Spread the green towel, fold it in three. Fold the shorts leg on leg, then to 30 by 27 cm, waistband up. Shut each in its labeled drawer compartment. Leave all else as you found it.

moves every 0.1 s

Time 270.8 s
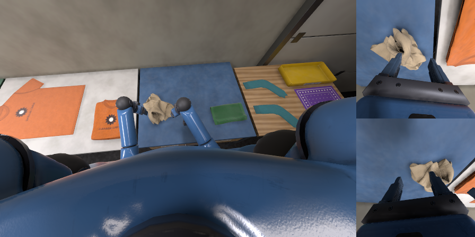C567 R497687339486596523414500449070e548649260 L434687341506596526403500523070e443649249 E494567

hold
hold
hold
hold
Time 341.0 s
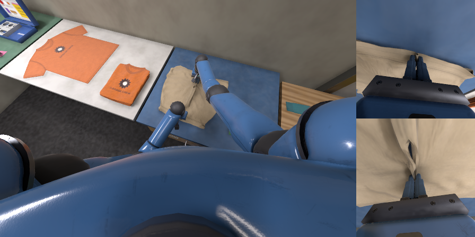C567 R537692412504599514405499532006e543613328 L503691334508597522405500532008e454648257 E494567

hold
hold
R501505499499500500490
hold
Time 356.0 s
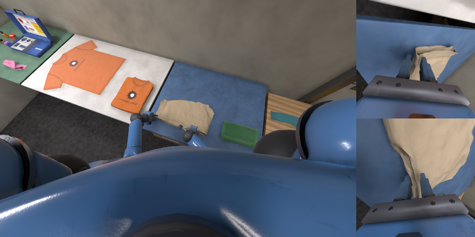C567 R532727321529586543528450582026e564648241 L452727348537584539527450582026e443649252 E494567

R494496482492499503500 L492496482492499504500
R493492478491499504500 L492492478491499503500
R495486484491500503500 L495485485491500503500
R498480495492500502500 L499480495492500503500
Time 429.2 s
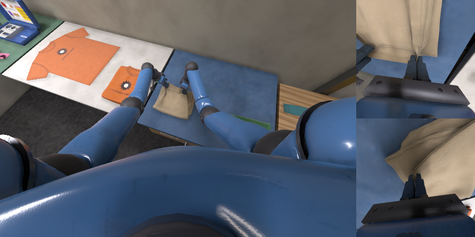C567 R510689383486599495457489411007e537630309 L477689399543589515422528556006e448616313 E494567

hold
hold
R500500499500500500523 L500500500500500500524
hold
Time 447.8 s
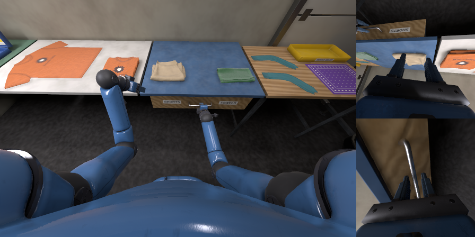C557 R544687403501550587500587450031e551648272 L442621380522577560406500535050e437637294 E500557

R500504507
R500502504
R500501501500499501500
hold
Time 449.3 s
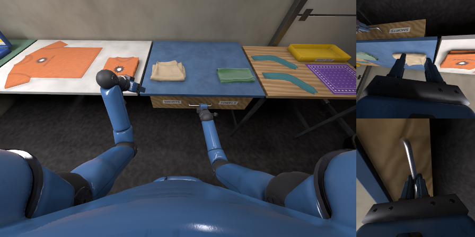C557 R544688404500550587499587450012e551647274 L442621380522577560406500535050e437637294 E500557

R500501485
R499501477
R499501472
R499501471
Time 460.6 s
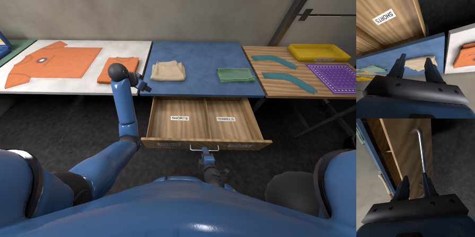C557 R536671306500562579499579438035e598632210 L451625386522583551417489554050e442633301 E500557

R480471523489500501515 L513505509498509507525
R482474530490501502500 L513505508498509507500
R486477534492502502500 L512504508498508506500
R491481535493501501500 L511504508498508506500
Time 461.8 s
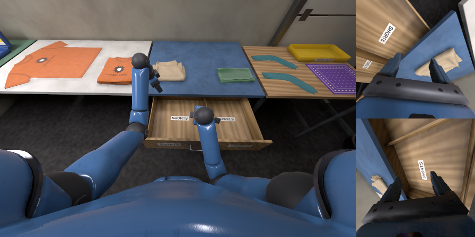C557 R525647355500583556491556417075e546650264 L466630396514592535447477581075e451624311 E500557

R499489542495502501500 L510504507498507505500
R499489541494502501500 L510504507498508505500
R499489540492502501500 L510504507498508506500
R499490540491502501500 L511503507498508506500
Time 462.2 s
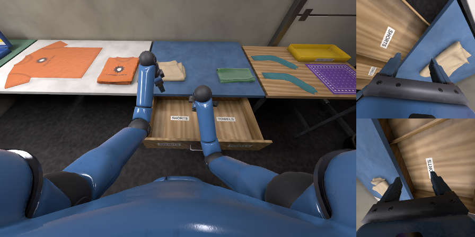C557 R524643373500588547488547412075e541642286 L470632399510595531459475588075e455620314 E500557

R499490540491502501500 L511504507498509506500
R499490540491502501500 L511504508498508506500
R499490540491502501500 L511504508498508506500
R499490540491502501500 L511503508498509506500
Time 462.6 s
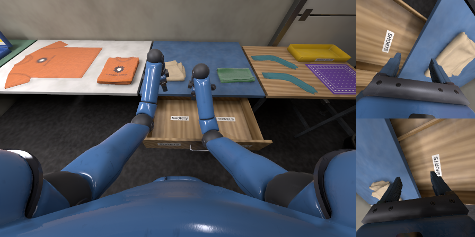C557 R524639392500594533484533407075e539627307 L475634403504596527473475593075e459615318 E500557

R499491535493501501500 L510503507498507506500
R499494526495501501500 L508502505499505504500
R500496516497501501500 L505501503500504502500
R500498506
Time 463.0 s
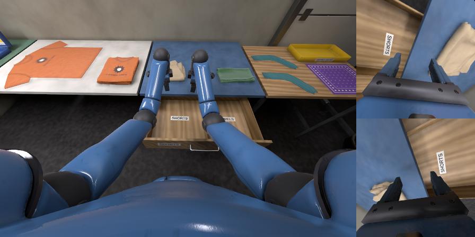C557 R524636404499597524482524404075e538614319 L478636405500597524484476596075e462611319 E500557

R500499501500500500500
L500499499
hold
B501501500
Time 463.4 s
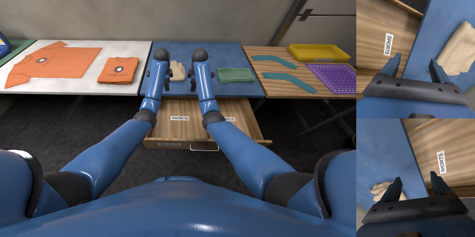C557 R524636404499597524482523404075e538613319 L479636405501597525484476596075e462611320 E500557

B505504500
B510507499
B515511499
B520514499
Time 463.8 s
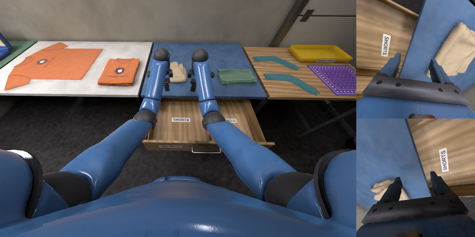C557 R523636404499597524482524405075e539613319 L478635406500597525484476596075e463611319 E500557

B524517499
B526518499
B527519499
B528520498
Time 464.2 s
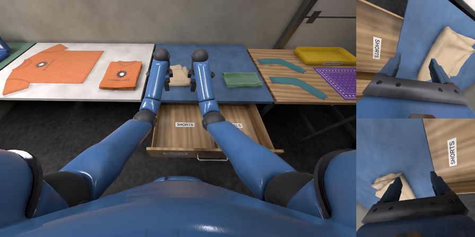C557 R524636404499597524482524404075e539613318 L479636405501597525484476596075e463611318 E500557

B528520498
B527519499
B524517499
B520514499
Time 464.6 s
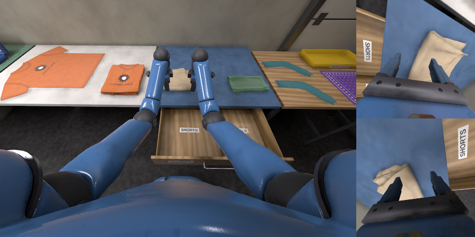C557 R524636404499597524482523404075e539613319 L479636405501597524484476596075e462611319 E500557

B516511499
B512508499
B507505499
hold
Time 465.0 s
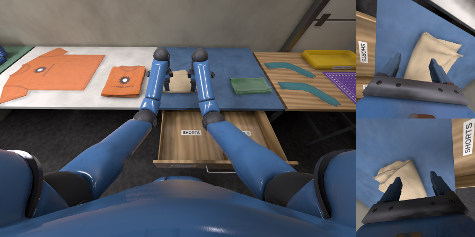C557 R524636404499597524482523404075e539613319 L479636405501597524484476596075e462611319 E500557

hold
hold
hold
hold
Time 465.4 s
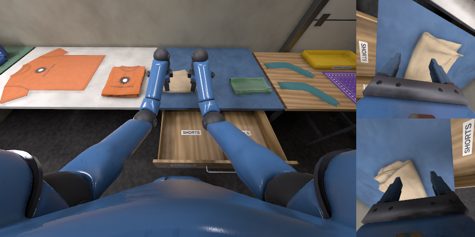C557 R524636404499597524482524404075e538613320 L479635406500597525484476596075e462611320 E500557

hold
hold
hold
hold
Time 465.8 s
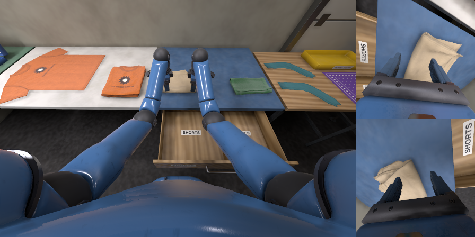C557 R524636404499597524482524404075e538613319 L479636405501597525484476596075e462611320 E500557

R500503500e500504500 L500503500e500504500
R500511500e500512500 L500511500e500512500
R500519500e500519500 L500519500e500519500
R500521500e500521500 L500521500e500521500
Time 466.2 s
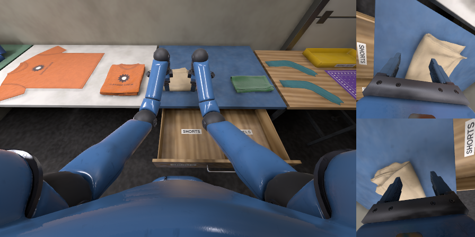C557 R524636404499597524482524404075e538613319 L479636406501597525484476596075e462611320 E500557

R500517500e500518500 L500517500e500518500
R500509500e500511500 L500509500e500511500
R500502499 L500502499
hold
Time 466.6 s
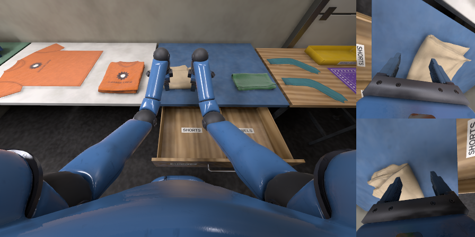C557 R524635404499597524482524404075e538613319 L479635405501597525484476596075e462611320 E500557

hold
hold
hold
R498500504500499500495 L499500503499501500495
R496500507499497499500 L497500506499502501500
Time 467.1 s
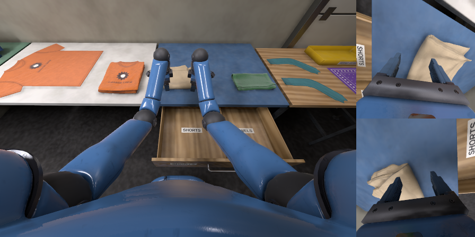C557 R523636405499597524483523404075e538613320 L478636406501597524484476596075e462610320 E500557

R494501511498496499500 L496501509499503501500
R493503513498495499500 L495503510498504501500
R494503512498495499500 L495504509498504501500
R495504509498495498500 L497504508498504501500
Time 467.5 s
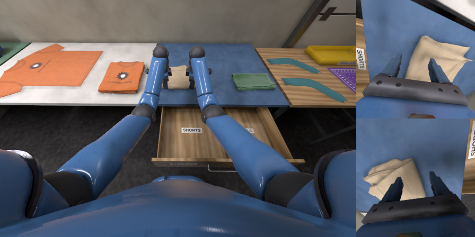C557 R521637410499598520490520403070e537605324 L476637410500598521490479597070e461605323 E500557

R497505505499496499500 L498505504498504501500
R499506502499497499500 L499506501499503501500
R500508501 L500509500
R500510500500499500500 L500510500
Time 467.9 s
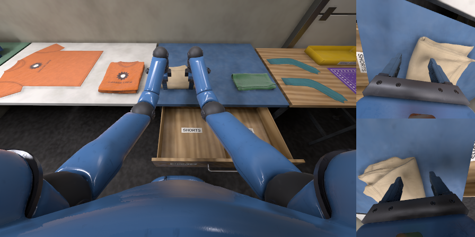C557 R520639412500598519495519402070e536603325 L476639411500598519494481598070e461604324 E500557

R500513499 L500513500
R500514500 L500514499
R500513500 L500512499
R500509500 L500509500500500500500
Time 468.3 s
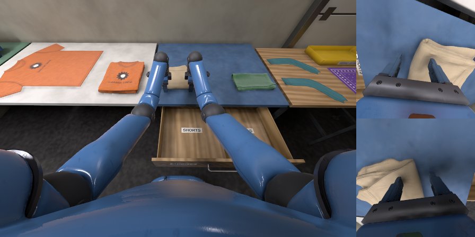C557 R520646412500598519495519402070e536605324 L476646411500598519494481598070e461605323 E500557

R500505499
hold
R500499500
L500500500
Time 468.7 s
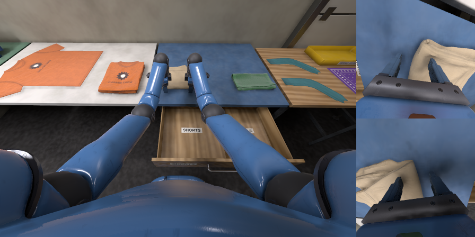C557 R520647411500598519495519402070e536605324 L476647411500598519494481598070e461606323 E500557

hold
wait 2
R500500500 L500500500
R500501500 L500501500
R500501500 L500503500
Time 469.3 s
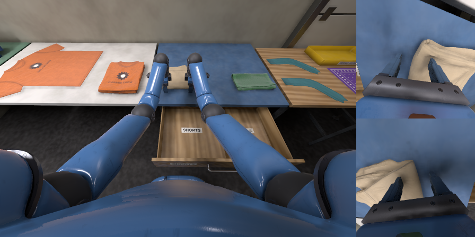C557 R520647412500598519495519402070e536605324 L476647411500598519494481598070e461606323 E500557

R500502500 L500503500
L500503500
L500503500
R500501500 L500504500
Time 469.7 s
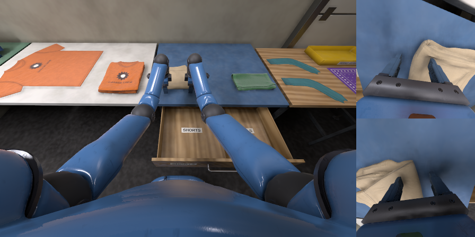C557 R520648412500598519495519402070e536605324 L476648412500598519494481598070e461606323 E500557

R500502500
R500502501
R500502501
R500501502500500500493 L500504501500500500493
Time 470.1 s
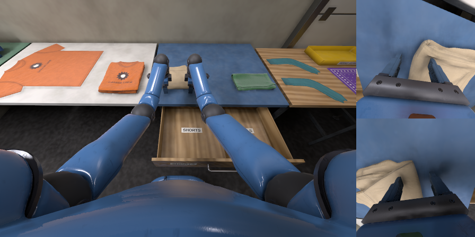C557 R520649412500598519495519402070e536605324 L476649412500598519494481598070e461605324 E500557

R500501503 L500504503
R500501504500500500486 L500504505500500500486
R500501505 L500503506
R501502505500500500493 L499503507501500499478
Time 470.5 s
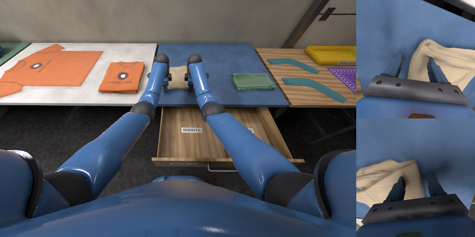C557 R520649414500598519495519402056e536603325 L476649413499598518494482598060e461603325 E500557

R501501504 L499502506
R500500503500500500493 L499502504501500500492
R500499504 L500502504
R500500504500500500490 L500501504500500500490
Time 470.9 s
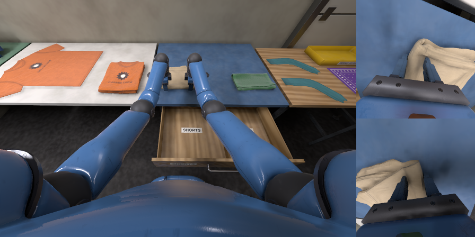C557 R520649415500598519496519402042e536601326 L476649415500598519494481598043e461601326 E500557

R500502504 L500502504500500500490
R500502505500500500495 L500503504500500500494
R500501505 L500502504
R500502504500500500492 L499503503500500500491
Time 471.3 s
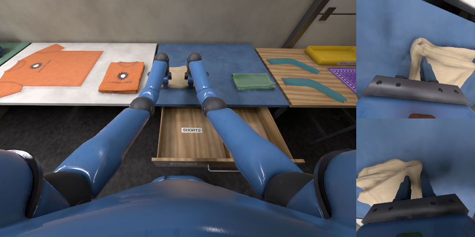C557 R520649417500598519496519402027e536598328 L476649417500598519494481598028e461598328 E500557

R501502505 L499503504
R501503505500500500492 L499503505499500500490
R500503504 L499504505
R500503505499500500492 L499505504499500500492
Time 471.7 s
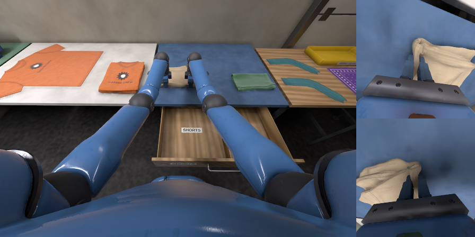C557 R520649419500598520496520402016e536595329 L476649419500598519494481598016e461594329 E500557

R500504505499500500492 L499504504500500500492
R501504504500500500493 L499505503500500500494
R501504503500500500493 L499504502499500500494
R501504501499500500493 L499504501499500500494
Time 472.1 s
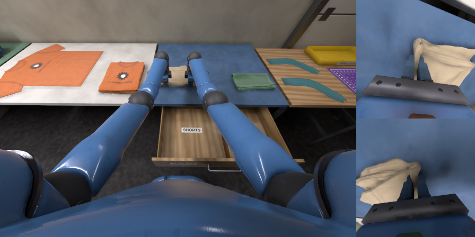C557 R520649420500598520496520402014e536592331 L476648420500598519495481598013e461592330 E500557

R501504501
hold
L499504501
hold
